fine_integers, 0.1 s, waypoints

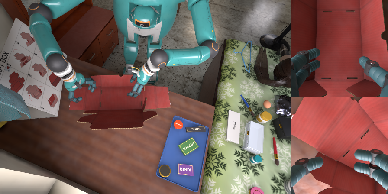R 547 -267 78, -1 24 -97, -73 66 17, 49, tips 0 -35 132, 12 31 130, -12 31 131. L 501 -47 100, 5 -48 -88, -100 -3 -3, 70, tips 0 44 146, 12 -43 147, -12 -43 147. Base. Camera 966 -8 796, -51 4 -86, -3 100 6
54676,-26706,7825,-12145,27831,3386,4891,0,-3502,13188,1151,3113,13046,-1152,3085,13060,50100,-4670,9950,19815,-19365,5372,7003,0,4440,14550,1151,-4272,14702,-1152,-4275,14653,0,0,0

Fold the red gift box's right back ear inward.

58674,-29270,4721,-16109,24718,4186,4335,0,-3230,13110,1152,2923,12986,-1152,2910,13002,50307,-6763,5016,19664,-19654,5401,7090,0,4550,14525,1151,-4307,14704,-1152,-4311,14654,-9,-18,-2
